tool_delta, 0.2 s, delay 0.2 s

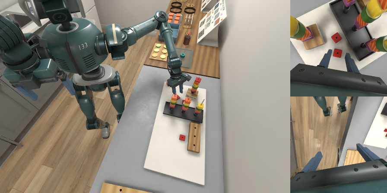R -307 367 275, 0 100 0, 98 0 18, 110. L 205 734 549, 21 93 -31, -84 0 -55, 43. Base. Camera 1659, -1 81 58, 100 1 0

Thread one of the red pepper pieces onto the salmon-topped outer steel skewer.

R500500500 L496500509500500501500 B500500500
